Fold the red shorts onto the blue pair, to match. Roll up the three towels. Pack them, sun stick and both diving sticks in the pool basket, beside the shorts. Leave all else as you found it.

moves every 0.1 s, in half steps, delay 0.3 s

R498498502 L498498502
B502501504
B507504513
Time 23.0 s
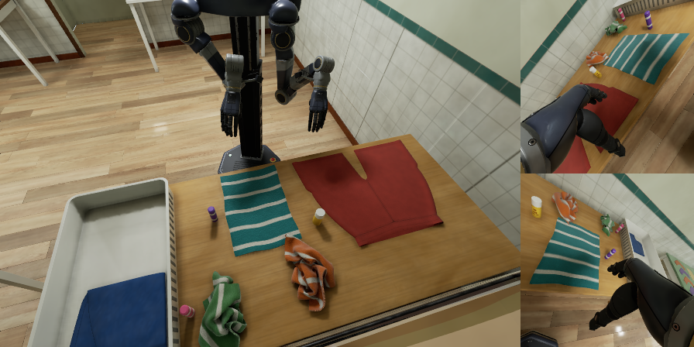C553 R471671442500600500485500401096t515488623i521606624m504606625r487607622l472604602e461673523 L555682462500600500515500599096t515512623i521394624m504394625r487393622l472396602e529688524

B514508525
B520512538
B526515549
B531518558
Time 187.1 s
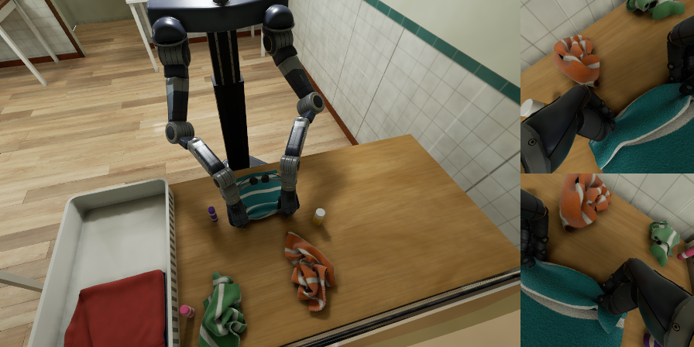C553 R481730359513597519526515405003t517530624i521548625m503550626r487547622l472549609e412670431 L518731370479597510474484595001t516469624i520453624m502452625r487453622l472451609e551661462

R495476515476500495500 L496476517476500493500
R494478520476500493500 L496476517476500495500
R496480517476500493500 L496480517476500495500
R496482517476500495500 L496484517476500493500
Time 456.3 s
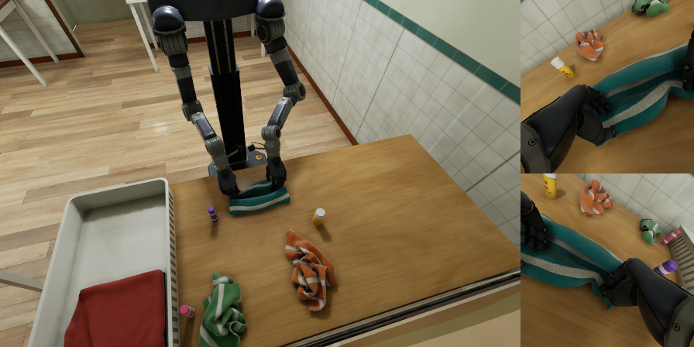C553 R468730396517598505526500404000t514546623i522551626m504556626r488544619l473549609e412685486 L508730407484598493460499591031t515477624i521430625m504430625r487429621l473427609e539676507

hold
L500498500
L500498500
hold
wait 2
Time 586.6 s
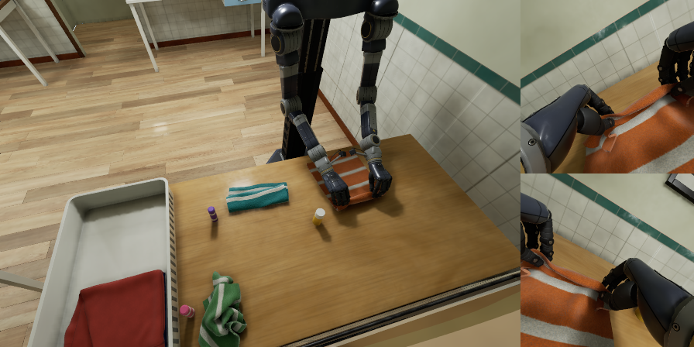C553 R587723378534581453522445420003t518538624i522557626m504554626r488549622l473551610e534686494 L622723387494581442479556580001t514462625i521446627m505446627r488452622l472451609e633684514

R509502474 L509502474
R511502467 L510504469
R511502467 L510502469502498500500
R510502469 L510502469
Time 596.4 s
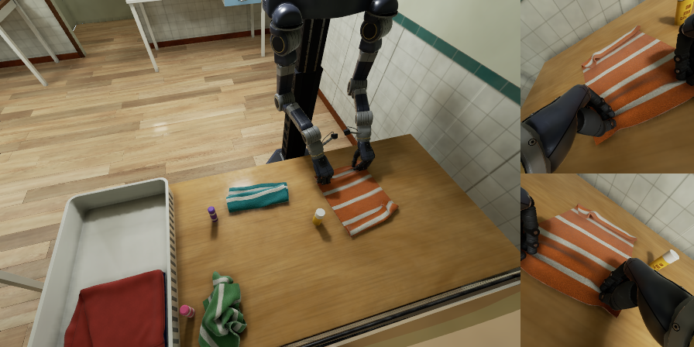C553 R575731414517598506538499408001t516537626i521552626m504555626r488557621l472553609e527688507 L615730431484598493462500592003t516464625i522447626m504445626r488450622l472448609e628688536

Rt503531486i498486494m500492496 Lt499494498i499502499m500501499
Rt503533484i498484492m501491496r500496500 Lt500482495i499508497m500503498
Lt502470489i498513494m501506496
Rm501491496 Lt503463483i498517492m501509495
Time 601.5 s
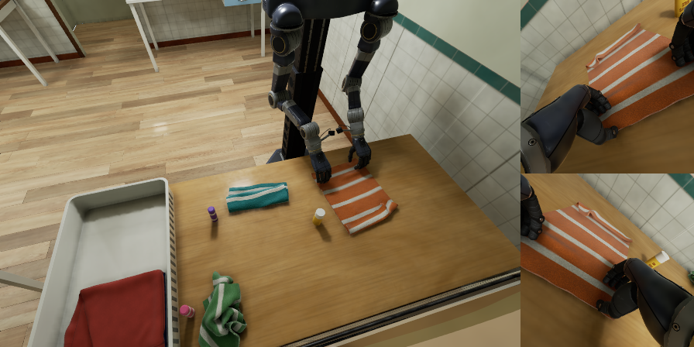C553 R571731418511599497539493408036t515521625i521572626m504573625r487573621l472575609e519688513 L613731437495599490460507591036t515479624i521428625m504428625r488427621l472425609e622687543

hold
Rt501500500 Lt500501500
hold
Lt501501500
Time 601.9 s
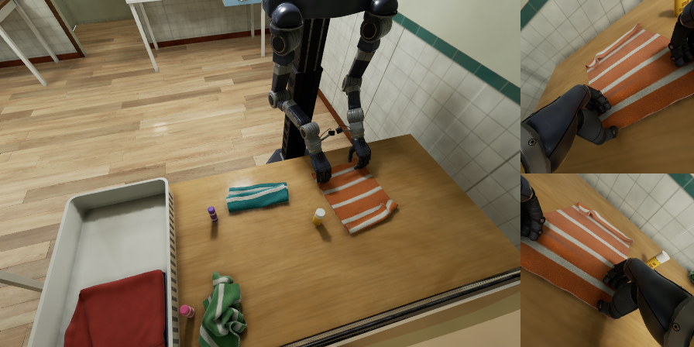C553 R571731418511599497539493408036t514521624i521572626m504573625r487573621l472575609e520688512 L613731437495599490460507591035t515478624i521428625m504428625r488427621l472425609e622687543

Rt501504500i500495500m500496500r500496500l500496500 Lt501497500i500502500m500504500r500504500l500504500
R500510500i500494500m500495500r500495500l500495500 Li500503500r500505500l500505500
Ri500494500m500495500r500495500l500495500 L500508500m500504500l500505500
Rt500504500i500494500m500495500r500495500l500495500 Lt500497500i500503500m500504500r500505500l500505500
Rt500504500i500494500m500495500r500495500l500495500 Li500503500m500504500r500505500l500505500
Rt500504500i500494500m500495500r500495500l501495500 Lt500497500m500504500r500505500l500505500
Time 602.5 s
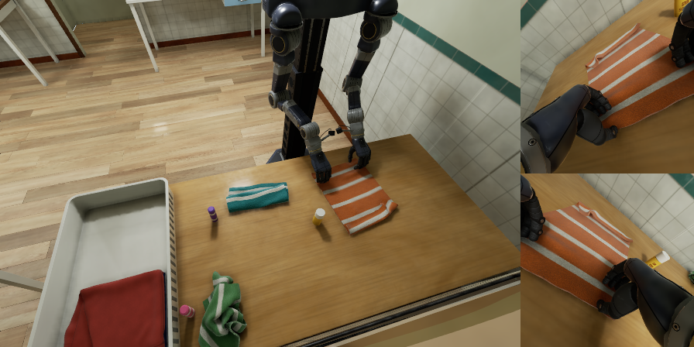C553 R571731418511599497539493408030t515522624i521567626m504569625r487569621l472571609e520688512 L613731437495599490460507591031t515477624i521430625m504431625r488431621l472429609e622687543

Rt500505500i500494500m500495500r500495500l501494500 L500510500t500496500i500503500m500505500r500505500l500505500
Rt500505500i500494500m500495500r500495500l500495500 Li500503500m500505500r500505500l500505500
Rt500506500i500493500m500495500r500495500l500495500 Lt501496500i500503500m500505500r500505500l500505500
Rt500506500i500493500m500495500r500495500l500495500 L502508500t501495500i500503500m500505500r500505500l500505500
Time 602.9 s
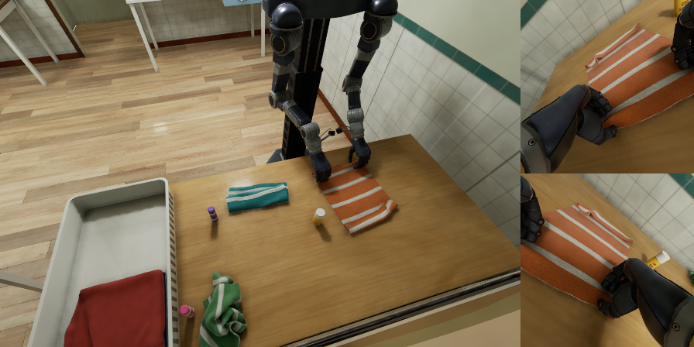C553 R572731418511599497539493408022t515524624i521560626m504563625r487562621l472565609e520688512 L613731437495599490460507591027t514476624i521433625m504436625r488437621l472435609e622687543

Rt500506500i500493499m500494500r500495500l500495500 Li500503500m500505500r500505500l500505500
Rt500506500i500493498m500494500r500495500l500495500 Lt500495500i500503500m500505500r500505500l501506500
Rt500506500m500494500r500495500l500495500 Lt500495500i500503500m500505500r500505500l501506500
Rm500494500r500495500l500495500 Lt500494500i500503500m500505500r500505500l500506500
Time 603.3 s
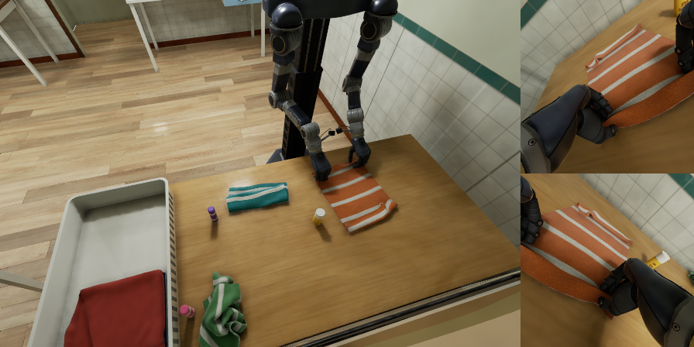C553 R572731418511599497539493408011t515529625i521552626m504557626r487556622l472558609e520688512 L613731437495599490460507591019t515473624i521437625m504442625r488444622l472442609e622687543

Rt500502499m500494499r500495500l500495500 L500510502t500495500i500503501m500505500r500505500l500505500
Rt500510498i499496499m500497499 Lt500494500i500503501m500505500r500504500
Rt502522493i498490496m501494497 Lt500494500i500505500m500506500
Rt503532487i497484493m501492495 Lt500495500i500507500m500501500
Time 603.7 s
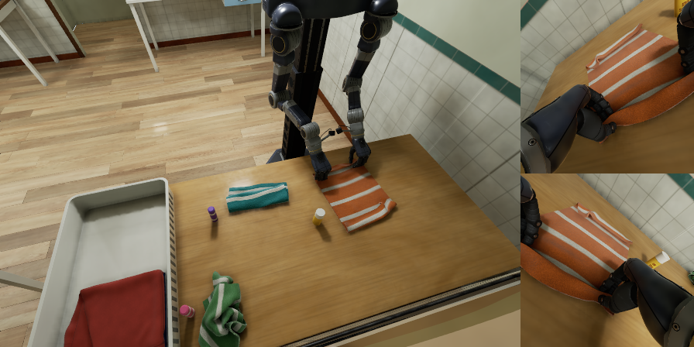C553 R572731418511599496539492408004t515532625i522550625m504552627r487550622l472552609e520688512 L613731437495599490460507591010t515469624i521441625m504447626r488450622l472449609e622687543

Rt504536484i498482491m501490494 Lt500498499i500506499m500500499
L500510502i500507499
Lt500492498i500504499m500503499
Rt504534485i498481491m501490495 Lt501482495i499508497m500506498
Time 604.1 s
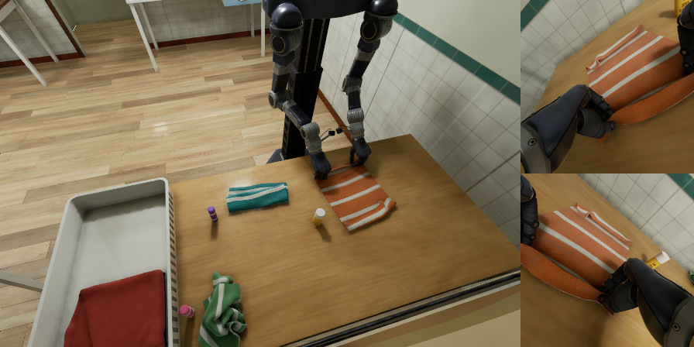C553 R572731418511599496539492408001t516533625i523549625m504551625r487547622l472549609e520688512 L613731437495599490460508591005t515467625i521446626m504449626r488453622l472452609e622687543

Lt503471490i499514494m501508497
Lt504464484i499517492m501510495
R498512502 Lt504464484
Lm501511494
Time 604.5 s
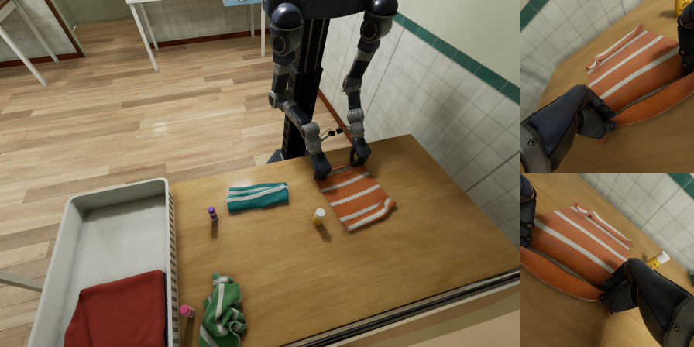C553 R572731418511599496539492408001t515535625i521551626m503551625r487547622l472549609e520688512 L613731436495599490460507591002t515467625i521449626m504450626r488453622l472452609e622687543

Li501519491
hold
L498510502
hold
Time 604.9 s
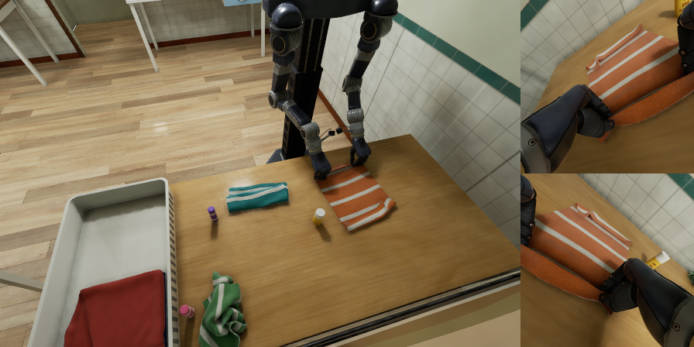C553 R572731418511599496539492408001t515535625i521550626m503551625r487547622l472549609e520688512 L613731437495599490460508591000t514464625i517448626m506450626r488453622l472452609e622687543

hold
hold
L498508502
R498510502
hold
hold
R498512502
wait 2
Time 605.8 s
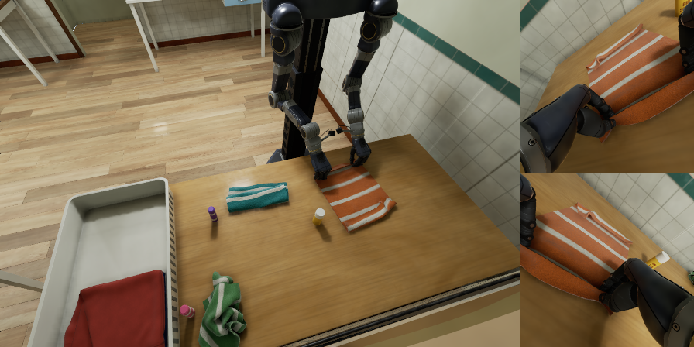C553 R572731418511599496539492408001t515535625i521550626m503551625r487547622l472549609e520688513 L614731437495599490460508591000t516464625i522448626m508449626r488453622l472452609e622687543

R498504500500500500500 L498502502500500500500
R498494500498500498500 L498492500498500498500
R498484500495500497500 L498482500496500499500
R498474500 L500474500494502499500m496512494
R498468502495500497500 L500468500494502499500
R500464502493500497500 L502464500493502497500
R500460502493502497500 L503460497493502497500
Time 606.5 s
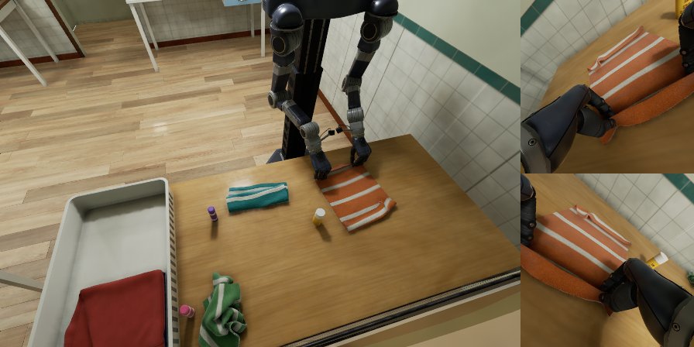C553 R572729418512599494539490409001t515535625i522550626m503551625r487547622l472549609e519688513 L613728436496599488460510591000t516464625i522448626m508449626r488453622l472452609e621687544

R502454500493502495500 L505454495491502498500
R504448499491502496500 L505448493491504498500
R504444499491504496500 L505446495491504498500
R504442501493504495500 L507442494489504498500
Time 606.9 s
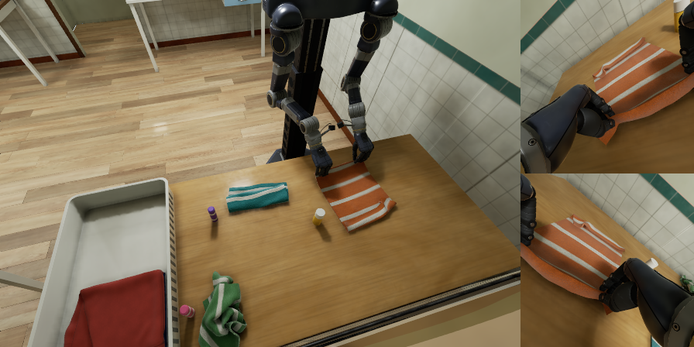C553 R572720418514598490538485409001t515535625i522551626m503551626r487547622l472549609e517687514 L614720435497598483462515591000t514463625i521448626m501450626r488453622l472452609e620687545

R504440501491502496500 L509438494489504496500
R504438501491502496500 L508438498491502496500
R504438501491502496500 L506440501491502498500
R503438503491504496500 L505440503491504498500
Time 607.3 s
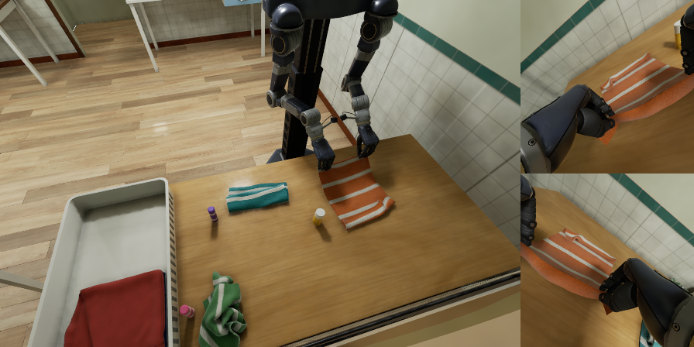C553 R573708417517597483536478409001t515535625i522551626m503551626r487547622l472549609e517687514 L616707433498597475465523591000t514463625i521447626m501450626r488453622l472452609e622687544

R504438507491504496500 L505438505489504498500
R504438509490502494500 L505436505489504498500
R504436509490502494500 L505436505489504498500
R504434509491502496500 L505436505489504496500
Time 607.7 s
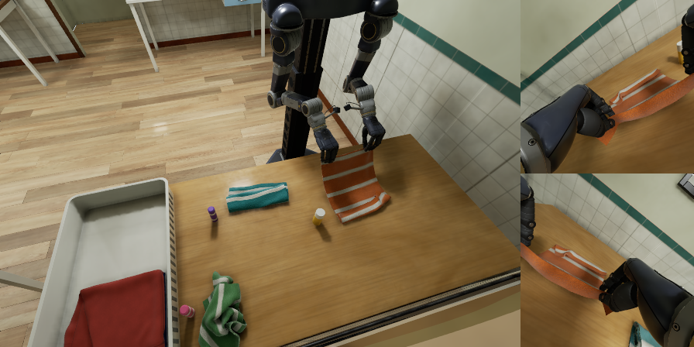C553 R574694417520595476532470410001t515535625i522551626m503551626r487547622l472549609e519688513 L617694433500595469468530590000t515463625i521447626m501450626r488453622l472452609e623688542

R505434511491502496500 L505434505489504496500
R503436512489504496500 L505436505489504498500
R503438514489504496500 L505438505489502498500
R501440514493502497500 L506440507491502498500
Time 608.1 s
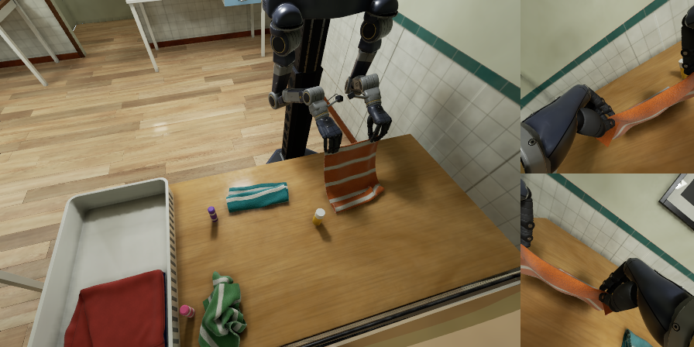C553 R575679418523592469530462412001t515535625i522551626m503551626r487547622l472549609e522688511 L618679433501592461471538588000t515463625i522447626m501450626r488453622l472452609e626688538

R501442512493502497500 L504442507493504497500
R501444512493502497500 L502442508494502499500e542492450
R501444512496502499500 L500444508494502499500
R501444514496502499500 L500446510495502497500
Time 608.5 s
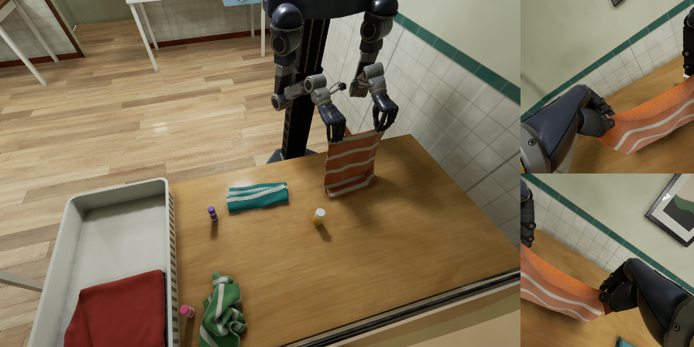C553 R575665421525589462527456414001t515535625i522551626m503552626r487547622l472549609e526688507 L620665434501589454474544586000t515463624i522447626m501450626r488453622l472452609e632687530

R499446515493502497500 L501446512496502499500
R497448515493502497500e545490480 L501446514494502499500
R499452516496502499500i497479490e547488480 L499450513493504497500
R500470510 L498470509
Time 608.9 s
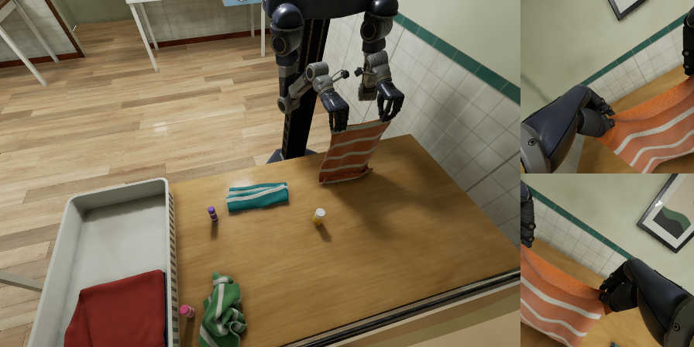C553 R576653423525587457525452416001t515535625i522551626m503552626r487547622l472549609e534687501 L620653435502587451475548584000t515463624i522447626m501450626r488453622l472452609e640684518

R499490504 L499490504500500500500
hold
hold
hold
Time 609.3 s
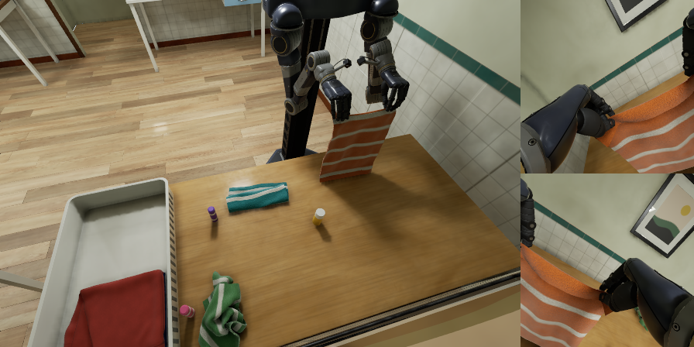C553 R576645425525585455523449417001t515536625i522551626m503552626r487547622l472549609e541685498 L620645437502585448477551583000t515463624i522447626m501450626r488453622l472452609e644681512

hold
hold
B499500500
B491500500
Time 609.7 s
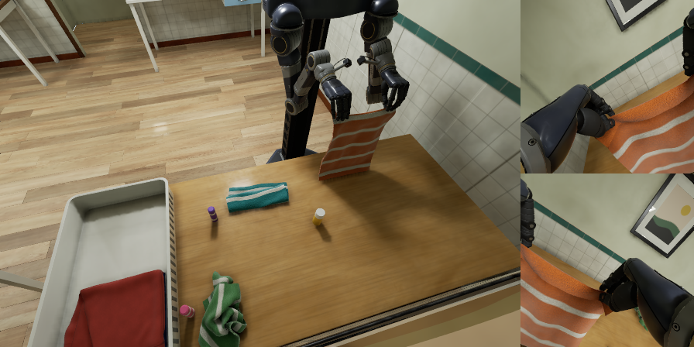C553 R575645425525586455523449417001t515536625i522551626m503552626r487547622l472549609e541685498 L620645437502585448477551583000t515463624i522447626m501450626r488453622l472452609e644681512

B477500500
R496496509498500498500 B463500500
B452500500
B445500499
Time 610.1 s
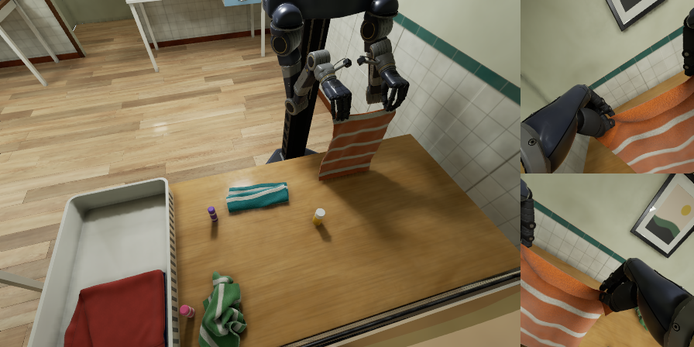C553 R575646426525586455523450417001t515536625i522551626m503552626r487547622l472549609e540685502 L620645438501586449477550583000t515463624i522447626m501449626r488453622l472452609e643681516

B444501499
B447501500
B454500500
B465500500
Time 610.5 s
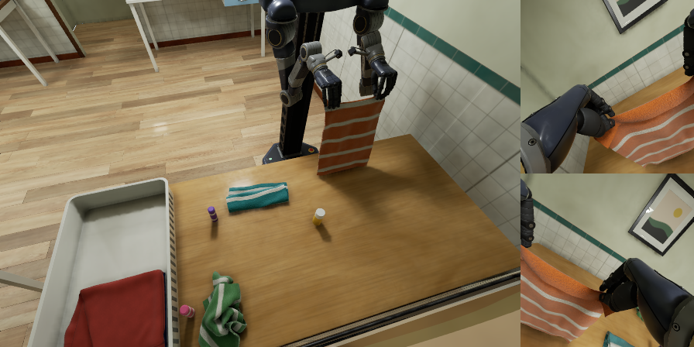C553 R568645450526585454523449417001t515536625i522551626m503552626r487547622l472549609e533685525 L613644462501585448477551583000t515463624i522447626m501450626r488453622l472452609e637681538

B479500500
hold
hold
hold
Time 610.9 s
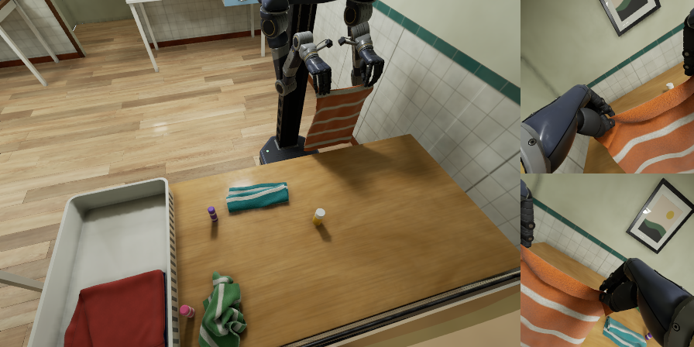C553 R564645468526585454523449417001t515536625i522551626m503552626r487547622l472549609e529685541 L609644480502585448477551583000t515463624i522447626m501450626r488453622l472452609e633681554

hold
hold
hold
hold
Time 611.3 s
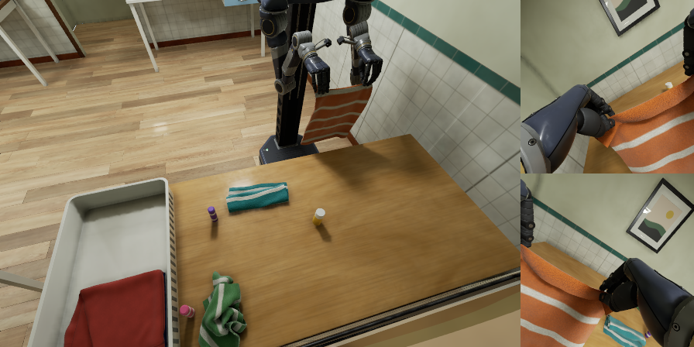C553 R564646466526585455523449417001t515536625i522551626m503552626r487547622l472549609e529685540 L609645478501586448477551583000t515463624i522447626m501449626r488453622l472452609e633681554

hold
hold
hold
hold
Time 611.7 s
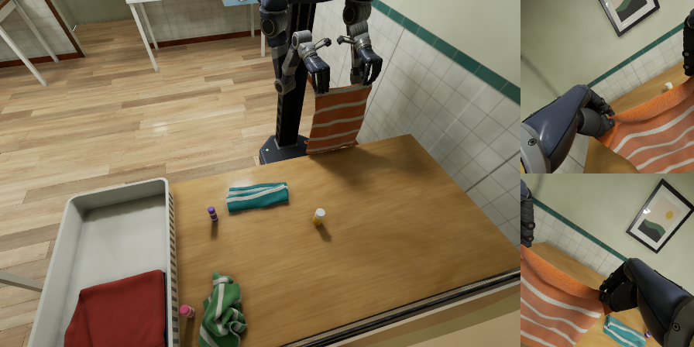C553 R564645468526585454523449417001t515536625i522551626m503552626r487547622l472549609e529685541 L608645480501585448477551583000t515463624i522447626m501450626r488453622l472452609e632681554

hold
hold
hold
hold
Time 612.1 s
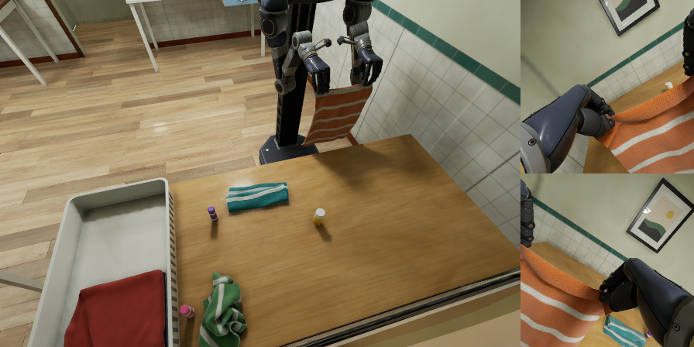C553 R564645467526585455523449417001t515536625i522551626m503552626r487547622l472549609e529685541 L609645479501585448477551583000t515463624i522447626m501450626r488453622l472452609e633681554

hold
hold
hold
hold
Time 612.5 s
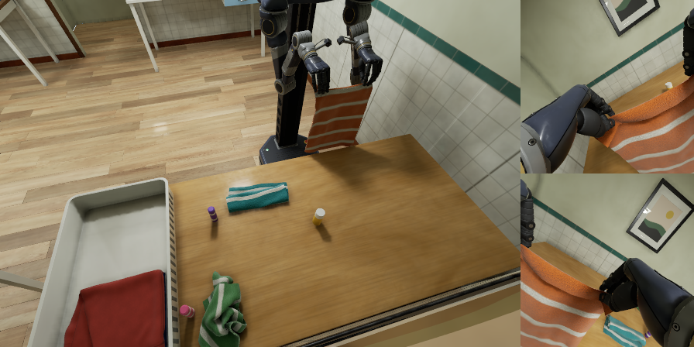C553 R564645467526585455523449417001t515536625i522551626m503552626r487547622l472549609e529685541 L609645479501585448477551583000t515463624i522447626m501450626r488453622l472452609e633681554

hold
hold
hold
hold
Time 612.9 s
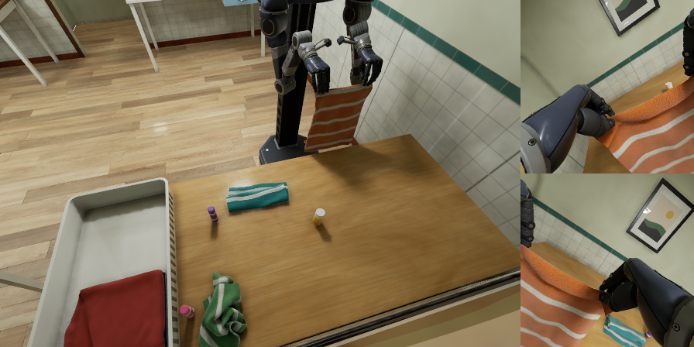C553 R564645467526585455523449417001t515536625i522551626m503552626r487547622l472549609e529685541 L609645479501585448477551583000t515463624i522447626m501450626r488453622l472452609e633681554

hold
hold
hold
hold
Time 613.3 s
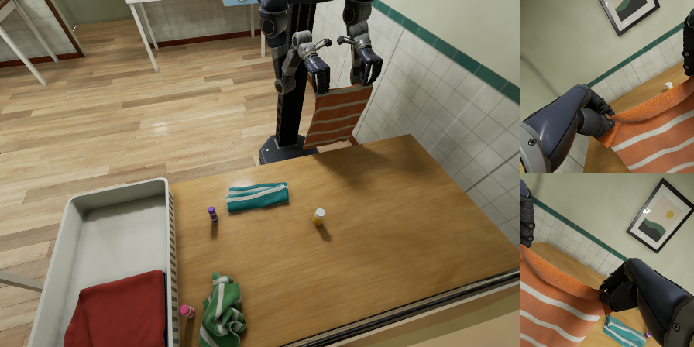C553 R564645467526585455523449417001t515536625i522551626m503552626r487547622l472549609e529685541 L609645479501585448477551583000t515463624i522447626m501450626r488453622l472452609e633681554

hold
hold
hold
hold
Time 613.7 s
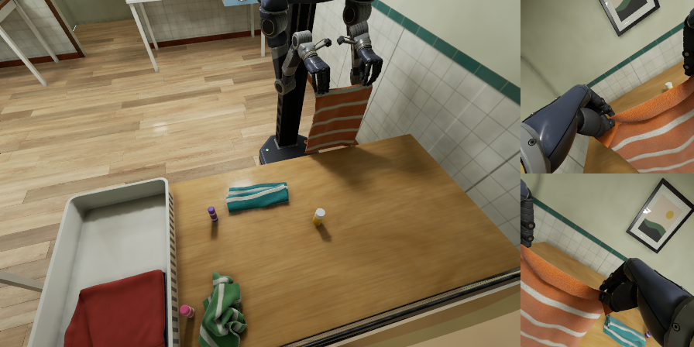C553 R564645467526585455523449417001t515536625i522551626m503552626r487547622l472549609e529685541 L609645479501585448477551583000t515463624i522447626m501450626r488453622l472452609e633681554

hold
hold
hold
hold
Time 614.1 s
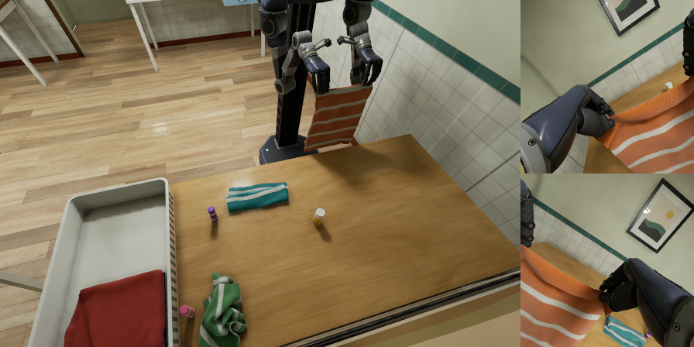C553 R564645467526585455523449417001t515536625i522551626m503552626r487547622l472549609e529685541 L609645479501585448477551583000t515463624i522447626m501450626r488453622l472452609e633681554

hold
hold
hold
hold
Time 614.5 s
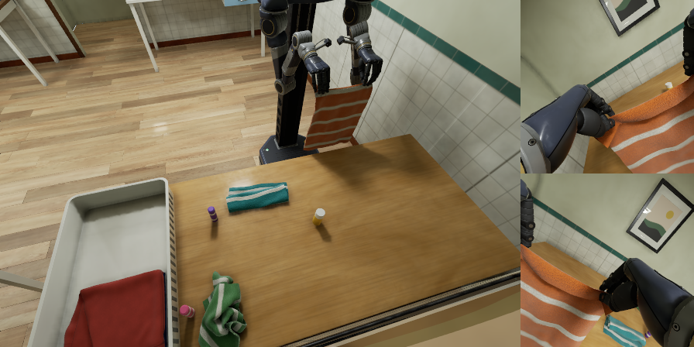C553 R564645467526585455523449417001t515536625i522551626m503552626r487547622l472549609e529685541 L609645479501585448477551583000t515463624i522447626m501450626r488453622l472452609e633681554

hold
hold
hold
hold
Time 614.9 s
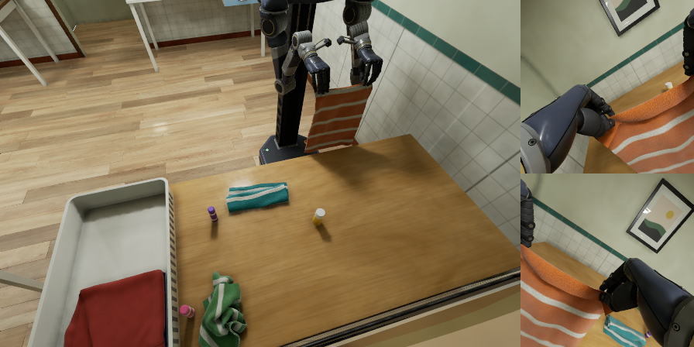C553 R564645467526585455523449417001t515536625i522551626m503552626r487547622l472549609e529685541 L609645479501585448477551583000t515463624i522447626m501450626r488453622l472452609e633681554

hold
hold
hold
hold
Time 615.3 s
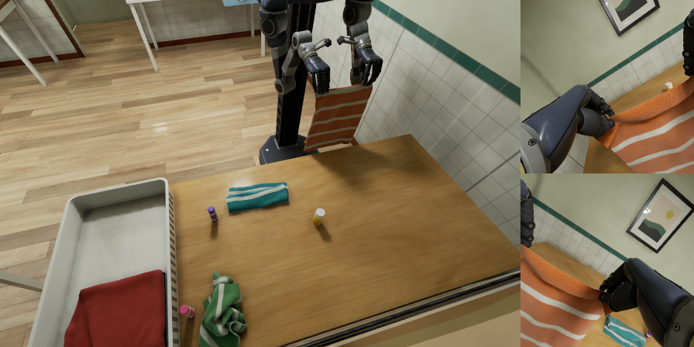C553 R564645467526585455523449417001t515536625i522551626m503552626r487547622l472549609e529685541 L609645479501585448477551583000t515463624i522447626m501450626r488453622l472452609e633681554

hold
hold
hold
hold
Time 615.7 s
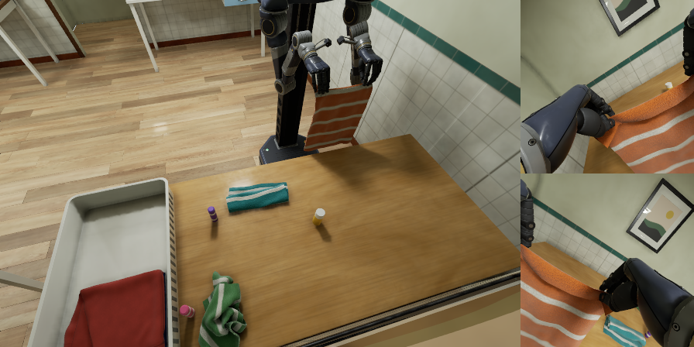C553 R564645467526585455523449417001t515536625i522551626m503552626r487547622l472549609e529685541 L609645479501585448477551583000t515463624i522447626m501449626r488453622l472452609e633681554

hold
hold
hold
hold
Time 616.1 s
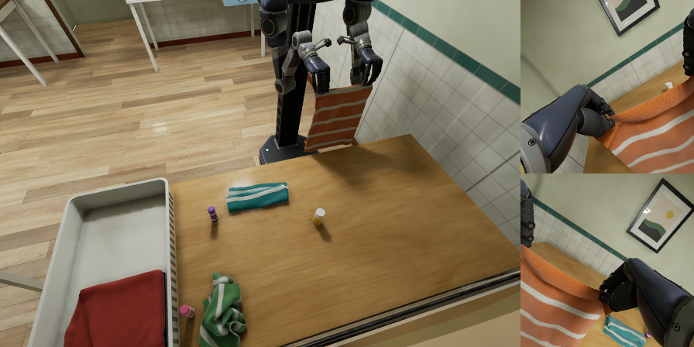C553 R564645467526585455523449417001t515536625i522551626m503552626r487547622l472549609e529685541 L609645479501585448477551583000t515463624i522447626m501449626r488453622l472452609e633681554

hold
hold
hold
hold
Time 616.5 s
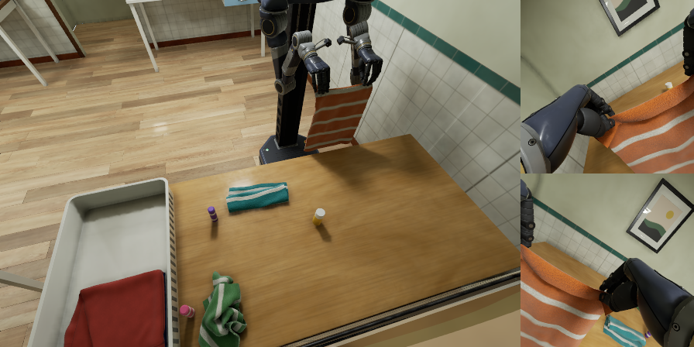C553 R564645467526585455523449417001t515536625i522551626m503552626r487547622l472549609e529685541 L609645479501585448477551583000t515463624i522447626m501449626r488453622l472452609e633681554

hold
R499518504 L499518504
R497538507 L497540507
R496546509 L496546509
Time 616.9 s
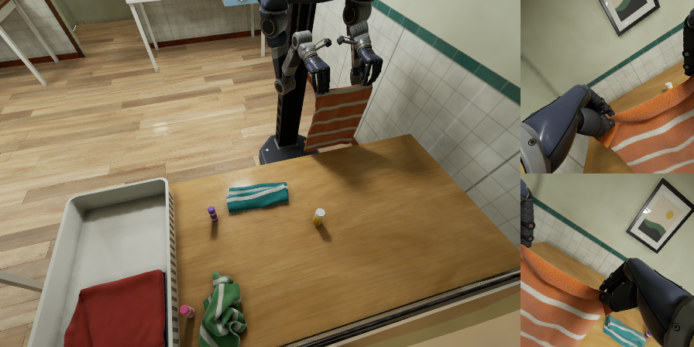C553 R564645467526585455523449417001t515536625i522551626m503552626r487547622l472549609e529685541 L609645479501585448477551583000t515463624i522447626m501449626r488453622l472452609e633681554

R497544507 L495546507
R499546504 L498548502498500498500
R500550502498502500500 L500550502
R500552500 L500552500
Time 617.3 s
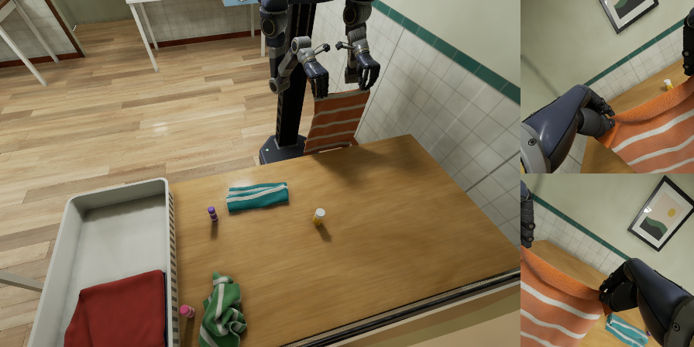C553 R564653468526585455523449417001t515536625i522551626m503552626r487547622l472549609e516688549 L608653480501585448477551583000t515463624i522447626m501449626r488453622l472452609e623687571

R500552500 L500552500
R500554498 L500554500
R502556498 L502556498
R501558496 L503558495
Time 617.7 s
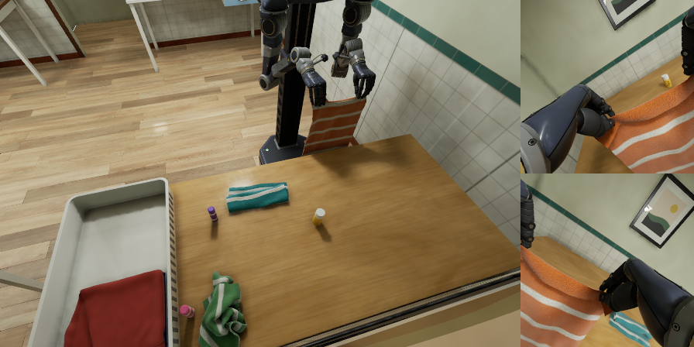C553 R564665468525585454522448417001t515536625i522551626m503552626r487547622l472549609e503687556 L608665480502585448478551583000t515463624i522447626m501449626r488453622l472452609e608687588

R501558494 L503558493
R503556493 L503556493
R503554493 L503554493
R502552491 L502552491
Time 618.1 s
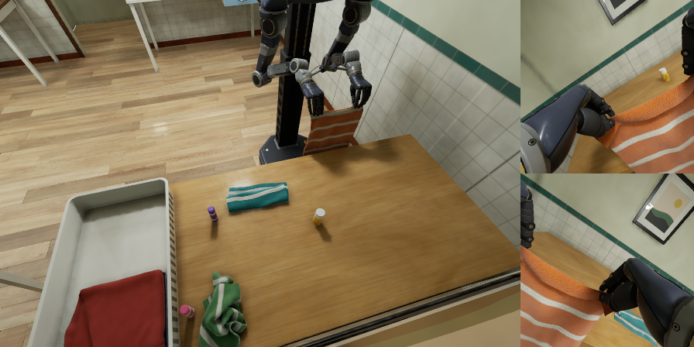C553 R564678467525585454522449417001t515536625i522551626m503552626r487547622l472549609e495685561 L609678479502585448477551583000t515463624i522447626m501449626r488453622l472452609e599684597

R503552487 L503552487
R504550483 L506550482
R507550478 L507550478498500500500
R508550472498500498500 L509550474
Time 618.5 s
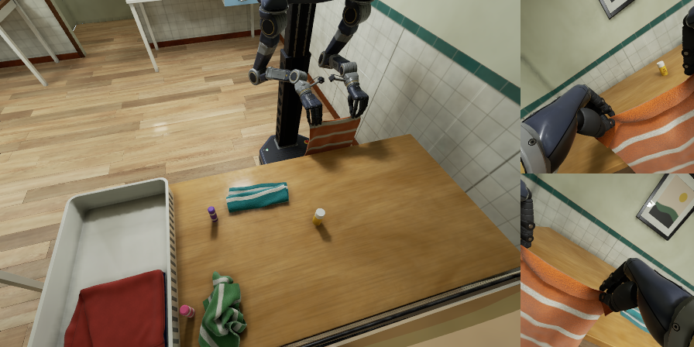C553 R565690464525585454522448417001t515536625i522551626m503552626r487547622l472549609e493684563 L609690476502585447478552583000t515463624i522447626m501449626r488453622l472452609e597683599

R508548470 L508548470
R508544470498500500500 L508544470498500498500
R510540469 L510542469
R509536467498500498500 L510536469
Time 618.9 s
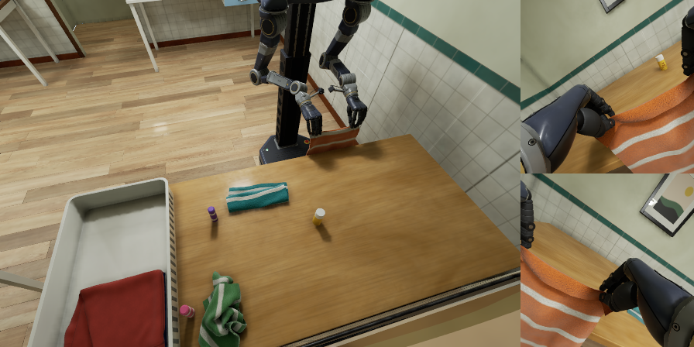C553 R566702458526585453522448418001t515536625i522551626m503552626r487547622l472549609e496685561 L611701471502585447477552582000t515463624i522447626m501449627r488453622l472452609e599684595

R507532468 L509532467498500500500
R509528465498500500500 L509528465496500499500
R511526465496500499500 L510526463
R510524463 L510524463
